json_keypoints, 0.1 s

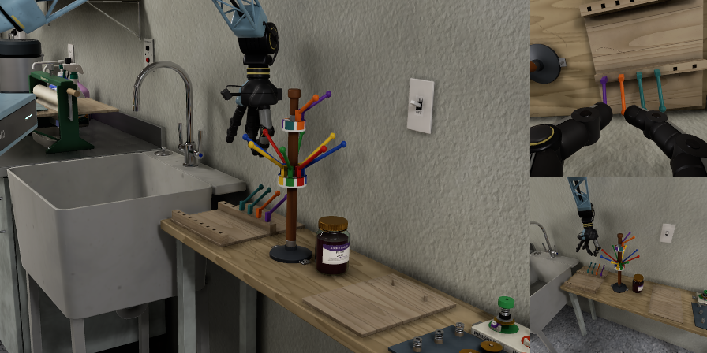R 694 378 219, 0 -11 -99, -34 93 -11, 12, tips 0 -19 176, 30 125 157, 0 16 178, -30 124 158. Camera 579 -1423 612, 7 96 -25, 100 -7 1
{"arm": {"points": [694.0, 391.8, 337.9, 699.5, 363.3, 220.3, 688.5, 393.2, 216.9], "thumb": [0.0, -18.9, 175.7], "index": [30.3, 124.9, 156.6], "middle": [0.0, 16.3, 178.0], "ring": [-30.3, 124.0, 157.7]}}

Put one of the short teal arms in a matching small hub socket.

{"arm": {"points": [684.7, 420.2, 292.5, 694.1, 390.8, 175.4, 679.9, 419.1, 171.5], "thumb": [0.0, -18.2, 175.7], "index": [30.3, 125.0, 156.5], "middle": [0.0, 16.2, 177.6], "ring": [-30.3, 125.9, 156.1]}}
